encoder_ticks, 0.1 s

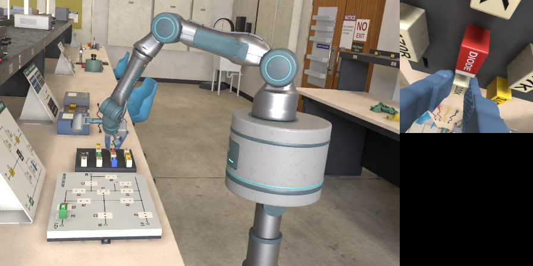R joints 22 72 83 97 -35 -42, 604 -379 46, 6 -64 -76, 100 10 0, 19. Torso joints 422. Base. Camera 498 1468 597, -14 -96 -24, -99 12 9
2293,2862,2988,3148,1646,1570,19,422,0,0,2048

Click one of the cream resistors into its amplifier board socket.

2290,2860,2992,3146,1645,1575,0,422,0,0,2048
